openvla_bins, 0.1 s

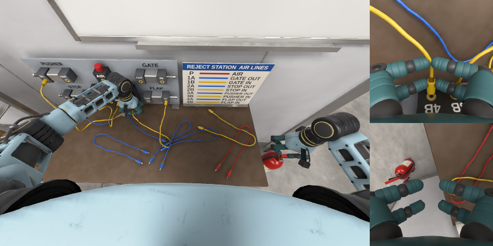R 391 113 557, 0 47 88, -95 -28 15, 20, tips 19 -18 109, 19 18 109, -19 18 109, -19 -18 109. L -273 -57 737, -7 46 89, -100 -3 -6, 0, tips 19 7 107, 19 -9 108, -19 -11 107, -19 12 107. Base. Head 1 62. Camera 676, 0 -47 -88

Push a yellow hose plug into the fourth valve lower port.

128 128 128 128 128 128 47 128 128 128 128 128 128 128 128 128 128 128 128 128 126 129 129 129 128 0 128 128 128 128 128 128 128 128 128 128 128 128 128 128 128 128 128
